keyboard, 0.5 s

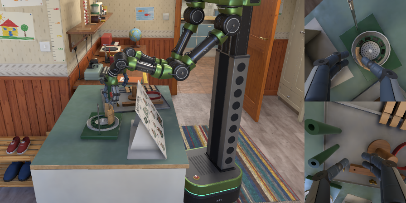R -213 667 1849, -1 100 0, 85 1 53, 31, tips 0 -25 145, 12 23 147, -12 24 147. L -224 609 1422, -3 97 -25, -79 13 60, 29, tips 0 24 146, 12 -23 147, -12 -23 147. Base. Camera 790, 1 39 92, 100 -2 0

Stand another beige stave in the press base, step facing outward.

R> x1 L> d59 r74 w51 i3 e13 j8
